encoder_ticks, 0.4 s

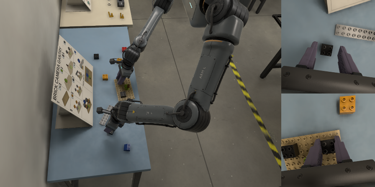R joints 7 16 -60 83 3 -61 -128, 365 -25 31, 33 5 -94, 13 -99 -1, 31. L joints 31 53 -75 87 -29 -25 -109, 433 291 62, 30 -16 -94, -46 -89 0, 49. Torso joints 642. Base. Camera 414 840 1127, -12 -57 -82, -99 11 7
2133,2225,1362,2995,2077,1350,592,31,2403,2646,1192,3038,1719,1767,811,49,642,0,0,2048

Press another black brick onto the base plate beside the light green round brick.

2135,2226,1363,3003,2072,1339,594,20,2404,2647,1192,3041,1718,1767,813,49,642,0,0,2048
